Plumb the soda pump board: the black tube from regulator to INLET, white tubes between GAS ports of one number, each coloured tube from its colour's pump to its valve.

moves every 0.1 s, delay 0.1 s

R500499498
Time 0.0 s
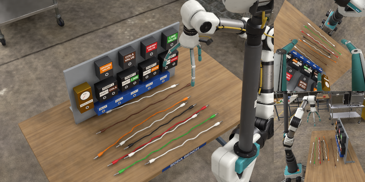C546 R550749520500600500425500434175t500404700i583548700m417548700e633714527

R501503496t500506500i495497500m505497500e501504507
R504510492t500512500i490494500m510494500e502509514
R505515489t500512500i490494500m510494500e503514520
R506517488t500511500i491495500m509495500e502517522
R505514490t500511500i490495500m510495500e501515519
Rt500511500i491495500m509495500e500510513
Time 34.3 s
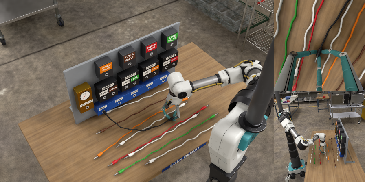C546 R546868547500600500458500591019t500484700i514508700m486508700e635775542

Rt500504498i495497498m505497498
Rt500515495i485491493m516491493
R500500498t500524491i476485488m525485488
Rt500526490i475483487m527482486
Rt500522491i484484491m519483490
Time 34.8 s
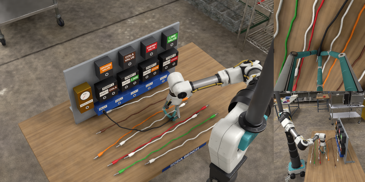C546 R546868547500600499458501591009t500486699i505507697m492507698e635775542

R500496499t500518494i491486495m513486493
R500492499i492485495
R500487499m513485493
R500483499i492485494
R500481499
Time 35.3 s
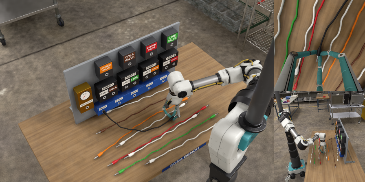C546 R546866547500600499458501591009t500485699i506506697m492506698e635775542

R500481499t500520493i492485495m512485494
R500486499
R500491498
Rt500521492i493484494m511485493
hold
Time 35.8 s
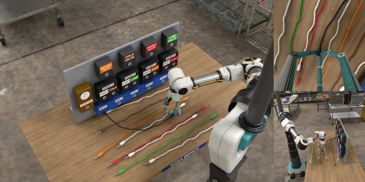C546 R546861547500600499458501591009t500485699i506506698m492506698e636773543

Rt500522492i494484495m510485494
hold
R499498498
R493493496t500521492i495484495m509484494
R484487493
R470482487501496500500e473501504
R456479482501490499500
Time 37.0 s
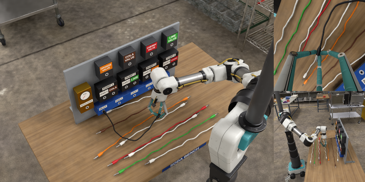C546 R522851539503600502437500577010t500484699i506505698m492505698e612775544

R436480472504460498500t500523491i495484495m509483493
R438481473505460498500t500526490i492482493m512481492
R440482473505460499500i491481493m513480491e441482487
R441482474505460500500t500525490m512480491
R442482475505460500500t500526490i490480493m513480491
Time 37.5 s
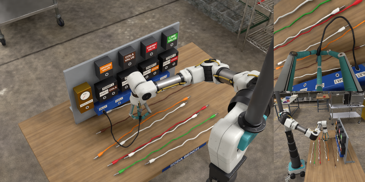C546 R496844529503600509406500533009t500484699i506505697m492505698e584772540

R441483475505460501500i491480493m513480491
R439483476506460501500
R435483476506459502500t500527489m512480491
R431482478505460502500
R427484482505462502500
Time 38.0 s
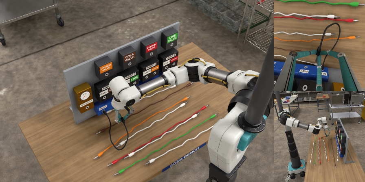C546 R472838521496599516402500480009t500483699i506504698m492504697e563764533

R426487488504465502500
R433492497503472502500t500528489i491480492m513480491
R444496506502480502500
R461500511
R475501512501495502500
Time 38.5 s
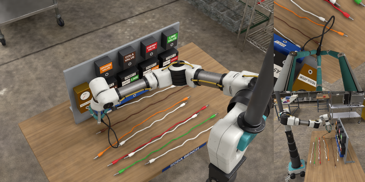C546 R444834519488598517420500440009t500483699i506504697m492504697e544756519

R487501509
hold
hold
hold
hold
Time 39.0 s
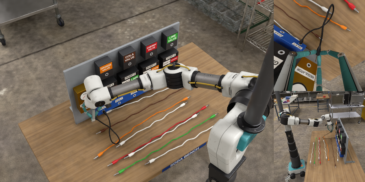C546 R437834523486597517423500436009t500483699i506504697m492504697e540755514

hold
Rt500529488
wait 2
R498500500502507501500e495497494
R496500503504514502500
R494500504506520503500
R493499505507522504500
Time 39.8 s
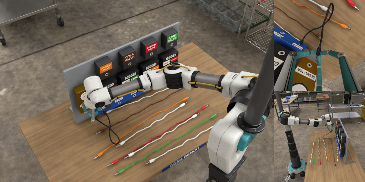C546 R437834523486597519420500441009t500483699i506504697m492504697e539754514

R493499505507523504500
R493499505507522504500
R494499505505516503500
R495499506
R496499506
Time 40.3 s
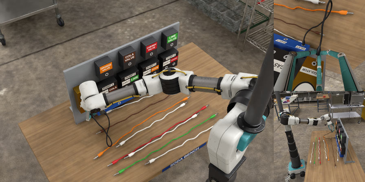C546 R434834527489594531406500466009t500483699i506504697m492504697e534754505

R497499506
R497498504
R497497503
R498496503501500500500
R499494502502500500500
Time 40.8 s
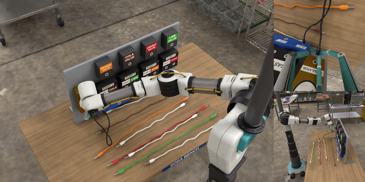C546 R433834529489594533405499469009t500483699i507503697m494503697e533754503

R500491501503500500500t500531488i490482493m510481492
R500490501504501500500
R500489501504501501500
R500490501
R500492501502500501500
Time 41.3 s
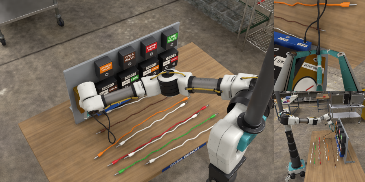C546 R432832529488592537405500469009t500482699i508502698m495503697e533754503

Ri488482492m507480493
hold
R500497500501500500500
hold
hold
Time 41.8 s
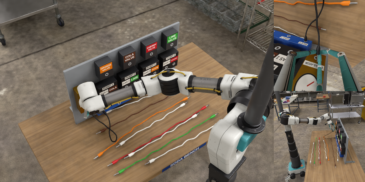C546 R432830529487591539405500469009t500482699i509502698m496503697e533753504

R500500501
R500501502t500548474i473475482m520473484
R499501504t500553470i467472477m526470479
R498500505t500548474i465470475m525469479
R497499505t500543478i461468473m520467481
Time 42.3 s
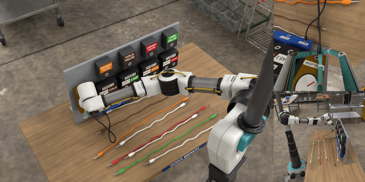C546 R432831530487591539405500469008t500487696i512504699m502505696e533753504

R496499507i459469472m516466482
R495499508i457471472m513466483
R495499510t501543479m511467484
Rt500541482i447478467m530476474
hold
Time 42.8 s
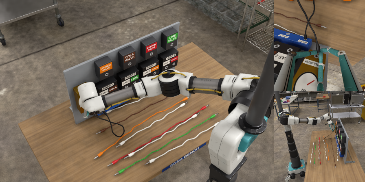C546 R430830531484590541405498468008t500498692i507486694m513498691e533754503

Rt500521491i469500485m514483488
Rt500514496i479504494m504484496
Rt500512497i481503494m501485498
Rt500509497i482504495m500486498
R501500501t500505499i487507498m495488501
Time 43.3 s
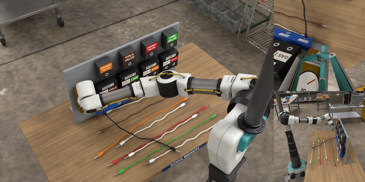C546 R430830533487591540405500469045t500520686i481475682m535494679e531753500

Rt500500501i492510501m490491504
Rt500495504i498513504m484495508
Rt500488507i506518508m476499512
R501499499500500500500t500481510i514522512m468504515
Rt500480510i517524512m466505515
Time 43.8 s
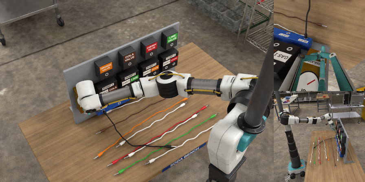C546 R430831533487591539405500469034t500516691i487478688m530496686e531753500

Rt500485507i511521509
hold
hold
hold
hold
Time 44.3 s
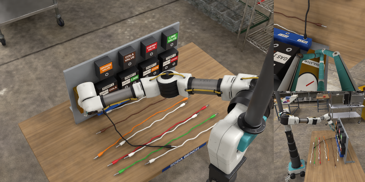C546 R430831532486590541405499469010t500504697i502486696m517501694e532754501

hold
R504492499i502512503m483504505
R507489494t500489503i506514504m480506506
R510485489t500482503i512517504m474510506
R512486486t500477503i515519503m469507506
R510489487i510516501m475508503
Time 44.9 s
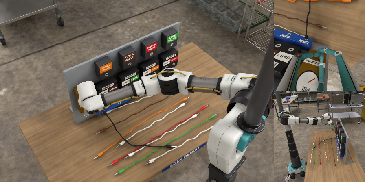C546 R432829530487591540405499469005t500492699i511498700m501507698e533753504

Rt500493500i504508500m481504501
Rm485503501
Rm486501501
hold
Rm489502502
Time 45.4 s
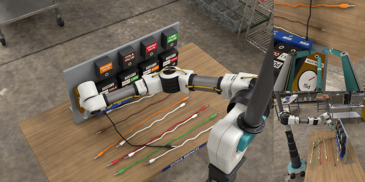C546 R433827528487591539405500469026t500480700i517510700m484509698e534753507

R501498501t500497500i502502500m487504502
R506497500t500494500i506503500m483507502
R513497498m482507501
R526497496499503500500m483507501
R540500493497507499500
R554504489492515498500e527513534
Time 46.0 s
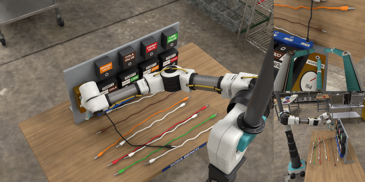C546 R436827527487591540405500470044t500474700i523513700m471515700e537754511

R563507485487523497500m507498500
R567509485484529497500m511496500
R565509486483533497500m511496500
R562510487483535498500
R559509488484536500500
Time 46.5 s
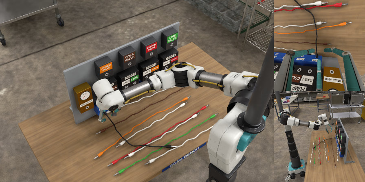C546 R460830521498596527400499498041t500474700i523513700m475514700e550761523

R557509488485536501500
R555509488486536503500e549523525
R555509488488537503500e552517527
R555510488490538504500e555518524
R556510487492538503500e557523518
